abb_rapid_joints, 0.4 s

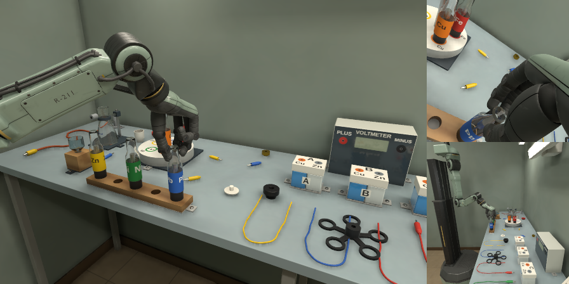R joints 31 -4 116 18 -79 -28, 498 -158 156, 1 0 -100, 100 -2 1, 21, tips 20 34 148, 31 74 150, 8 74 150, -13 48 79. Torso joints 787. Base. Camera 20 -583 427, 78 51 -37, 54 -84 -1
MoveAbsJ [31.0,-3.7,115.6,18.1,-79.1,-28.2], vmax, fine, tool0;
g_MoveTo 21.0;
Set_thumb [19.6,34.1,148.4];
Set_index [31.2,74.0,150.0];
Set_middle [8.2,74.3,149.7];
Set_ring [-13.4,48.3,79.4];
Set_torso [787.1];
Set_base [0.0,0.0,0.0];

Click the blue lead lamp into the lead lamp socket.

g_MoveTo 3.8;
Set_thumb [20.0,43.8,146.2];
Set_index [29.9,67.8,148.8];
Set_middle [7.8,68.6,148.1];
Set_ring [-13.4,48.5,78.7];
Set_base [-0.1,0.0,0.0];
